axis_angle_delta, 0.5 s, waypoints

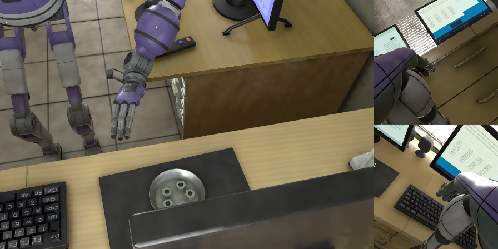R 559 50 410, 0 0 -100, 100 0 0, 96, tips 15 -12 123, 21 106 124, 4 106 125, -13 107 122. L 478 254 45, 73 -23 -64, -61 19 -77, 96, tips 15 13 123, 21 -106 124, 3 -106 125, -13 -107 122. Camera 1075 265 853, -58 16 -80, 23 97 4

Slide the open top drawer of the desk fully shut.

done
